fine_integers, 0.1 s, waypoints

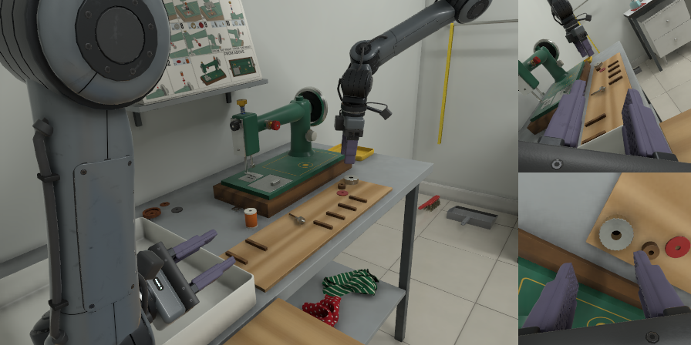R 293 -287 90, 12 0 -99, -63 77 -8, 56. L 154 328 145, 1 -100 0, -72 -1 -69, 38. Base. Camera -226 606 449, 66 -66 -36, -73 -68 -7
29261,-28722,9013,-10232,28559,-661,5609,15375,32801,14524,7577,-17464,17496,3792,0,0,0

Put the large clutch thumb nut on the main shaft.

28850,-28729,8820,-11361,28890,-266,5609,15345,32777,14519,7586,-17450,17530,3792,-6,0,1
